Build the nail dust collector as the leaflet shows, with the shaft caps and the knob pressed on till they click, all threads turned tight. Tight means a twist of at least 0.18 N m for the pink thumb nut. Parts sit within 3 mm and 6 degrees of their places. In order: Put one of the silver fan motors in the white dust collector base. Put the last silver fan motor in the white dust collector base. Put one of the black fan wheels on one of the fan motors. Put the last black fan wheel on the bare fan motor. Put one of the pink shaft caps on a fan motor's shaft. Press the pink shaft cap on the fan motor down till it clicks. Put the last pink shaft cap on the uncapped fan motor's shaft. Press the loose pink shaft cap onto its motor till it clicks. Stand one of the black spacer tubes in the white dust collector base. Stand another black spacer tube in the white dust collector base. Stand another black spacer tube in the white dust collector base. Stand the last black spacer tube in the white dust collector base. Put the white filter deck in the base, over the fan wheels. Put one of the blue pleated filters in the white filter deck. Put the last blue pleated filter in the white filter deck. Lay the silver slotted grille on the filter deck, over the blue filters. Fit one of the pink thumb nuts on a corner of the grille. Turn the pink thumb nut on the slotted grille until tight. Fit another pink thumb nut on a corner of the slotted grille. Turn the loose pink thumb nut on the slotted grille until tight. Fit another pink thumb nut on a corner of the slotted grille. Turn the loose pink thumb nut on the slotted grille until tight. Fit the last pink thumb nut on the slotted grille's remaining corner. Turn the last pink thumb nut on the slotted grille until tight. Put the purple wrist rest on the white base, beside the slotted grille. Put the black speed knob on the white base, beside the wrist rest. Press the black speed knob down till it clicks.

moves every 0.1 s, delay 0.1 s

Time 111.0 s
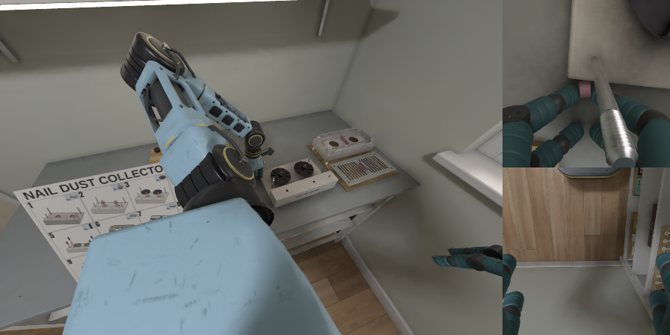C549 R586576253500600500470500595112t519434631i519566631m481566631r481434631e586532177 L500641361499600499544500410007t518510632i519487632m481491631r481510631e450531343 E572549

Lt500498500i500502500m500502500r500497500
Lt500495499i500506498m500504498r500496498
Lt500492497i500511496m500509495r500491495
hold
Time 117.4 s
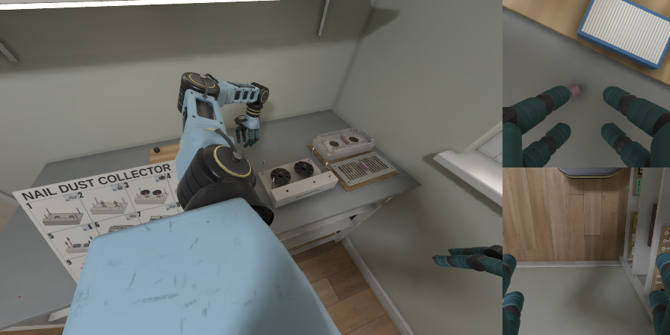C549 R586576252500600500470500595112t519434631i519566631m481566631r481434631e586532176 L492628402471593477436499577026t519521631i519479631m481478631r481522632e467552354 E572549

L501495488486538531500
L500499488490538532500
L500504488494539533500
L500508489497539534500
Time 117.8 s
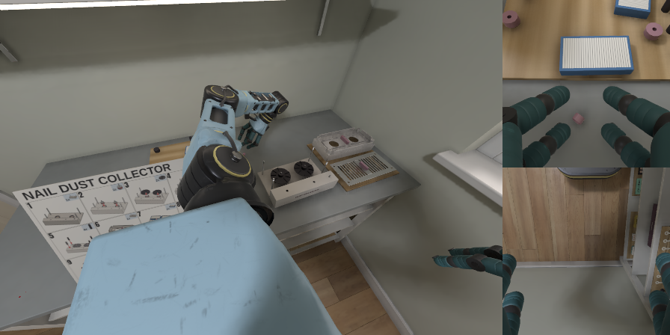C549 R586576252500600500470500595112t519434631i519566631m481566631r481434631e586532176 L491626399430570486480499598026t519521631i519479631m481478631r481522632e479561356 E572549

L500510491500537532500e516515499
L500510492502533529500e513513498
L500508494503526522500
L500506496503518515500
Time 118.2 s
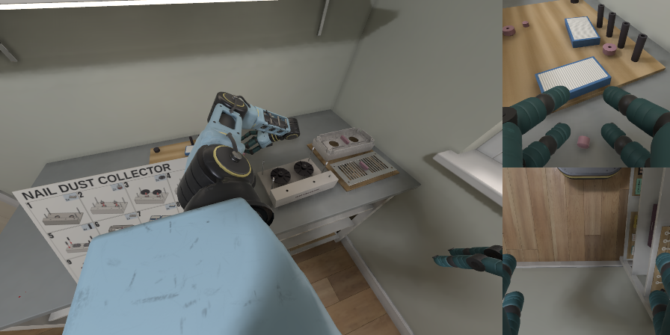C549 R586576253500600500470500595112t519434631i519566631m481566631r481434631e586532177 L491629397412544516518499598026t519521631i519479631m481478631r481522632e482564356 E572549

L499504497502510508500
hold
hold
hold
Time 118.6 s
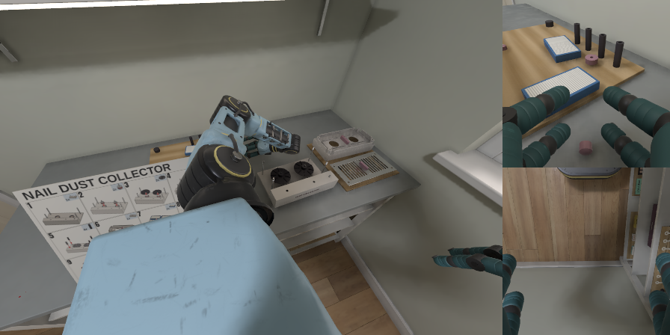C549 R586576253500600500470500595112t519434631i519566631m481566631r481434631e586532177 L491630397410531532534500594026t519521631i519479631m481478631r481522632e484567356 E572549

L500508499
L501516499501498500500
L501521499
L500519498
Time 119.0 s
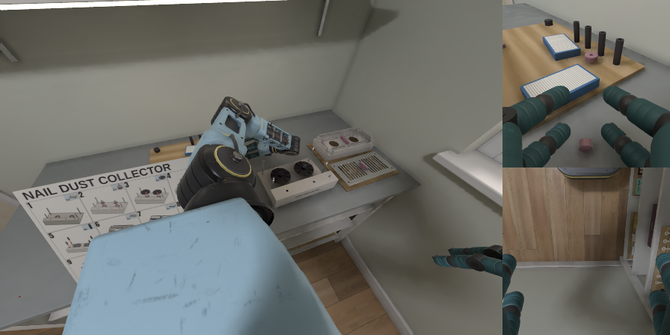C549 R586576253500600500470500595112t519434631i519566631m481566631r481434631e586532177 L491633397410530531533500595026t519521631i519479631m481478631r481522632e486569355 E572549

L500512498
hold
L499501499
Lt500495500i500505500m500505500r500494499
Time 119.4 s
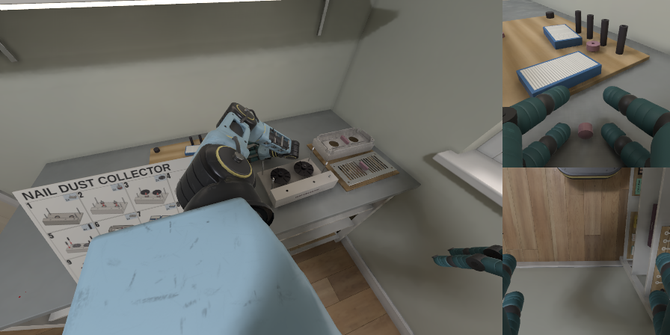C549 R586576253500600500470500595112t519434631i519566631m481566631r481434631e586532176 L491638397410530531532500595026t519521631i519479631m481478631r481522632e488571354 E572549

hold
Lt500495500i500505500r500494500
Lt500495500i500505500m500505500r500495500
Lt500495500i500505500m500505500r500495500
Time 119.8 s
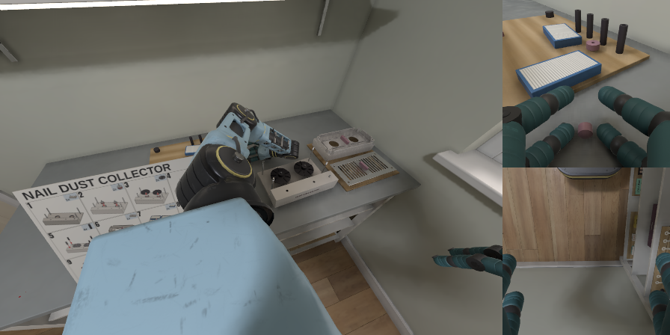C549 R586576253500600500470500595112t519434631i519566631m481566631r481434631e586532177 L491638397410530531532500595017t519516631i519483631m481483631r481516631e488571354 E572549

Lt500495500i500505500r500495500
Lt500495500i500505500m500505500r500495500
Lt500495500i500505500m500499500r500500499
Lt500495500i500505500r500500499
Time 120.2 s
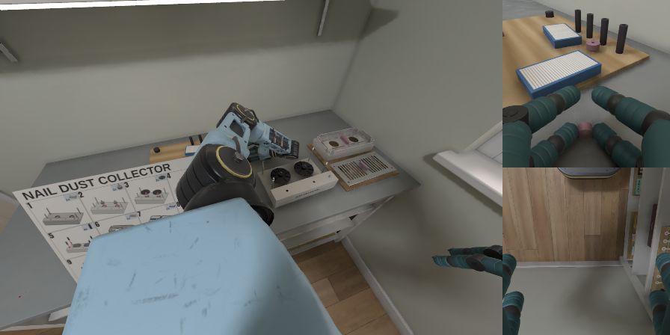C549 R586576253500600500470500595112t519434631i519566631m481566631r481434631e586532177 L491638397410530531532500595007t519511631i519488631m481485631r481513632e488571354 E572549

Lt500495500i500505500m500500499
Lt500496500i500505500
Lt500498498i500504498m500506498r500495498
Lt500495496i500508495m500511496r500490496
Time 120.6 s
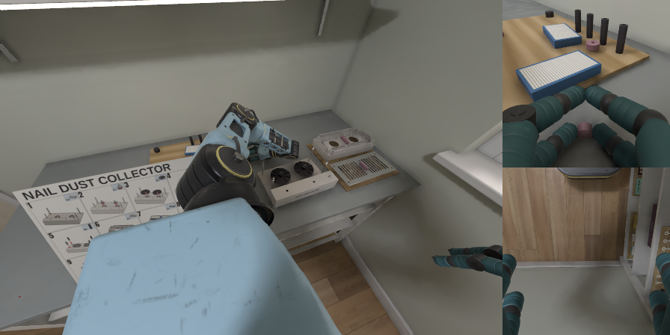C549 R586576253500600500470500595112t519434631i519566631m481566631r481434631e586532177 L491638397410531531532500595000t518506632i519492632m481485631r481513631e488571354 E572549

Lt500498498i500504497m500506498r500495498
Li500503498m500505499
hold
Lr500495499
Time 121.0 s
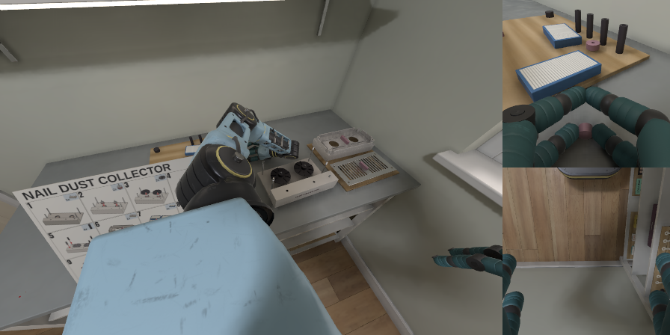C549 R586576253500600500470500595112t519434631i519566631m481566631r481434631e586532177 L491638397410530531532500595000t519506630i519493630m481486631r481513630e488571354 E572549

hold
hold
L499487498499500498500
L499476499498500493500
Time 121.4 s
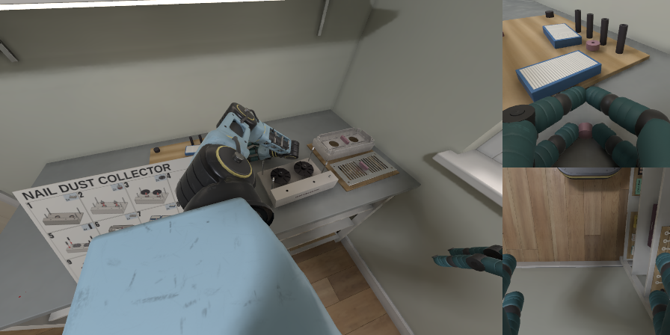C549 R586576253500600500470500595112t519434631i519566631m481566631r481434631e586532177 L491638397410531531532500595000t519506630i519493630m481486631r481513631e487571355 E572549

L497471500494500482500
L495475502490501470500
L493482506486501461500
L491490508485501456500
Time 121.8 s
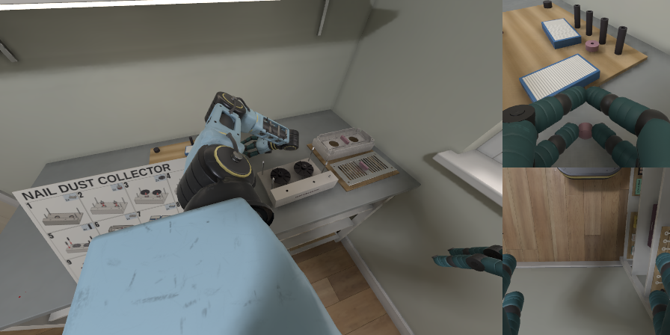C549 R586576253500600500470500595112t519434631i519566631m481566631r481434631e586532176 L490630397419552528533500594000t519506630i519493630m481486631r481512631e473558356 E572549

L492498508484500455500
L493505506484500454500e450469481
L495510503485500454500e456478480
L496512501486500456500e460487479
